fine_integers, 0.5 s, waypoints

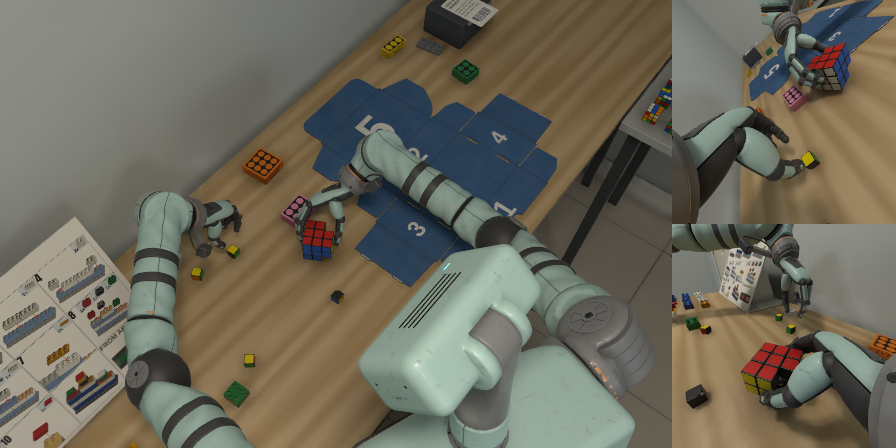R 578 -59 42, -56 43 -71, 61 79 0, 50, tips 13 8 105, 20 71 106, 5 71 105. L 658 94 61, -9 -5 -99, -44 90 -1, 18, tips 13 -18 104, 13 -61 105, 5 -37 62. Base. Camera -49 246 1185, 47 -26 -84, -49 -87 -1
57844,-5870,4200,-7723,-22506,-3153,5003,1281,833,10457,1973,7100,10568,515,7092,10538,65789,9448,6091,6845,-29644,486,1784,1308,-1819,10408,1297,-6072,10545,534,-3654,6196,0,0,0

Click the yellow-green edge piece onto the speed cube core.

55446,-6101,6052,-11921,-20975,-4927,3503,1730,5730,8518,1779,4489,10014,471,4384,9688,66114,9776,5982,6833,-29676,372,1911,1301,-1749,10407,1294,-6011,10515,532,-3694,6164,-10,74,-5
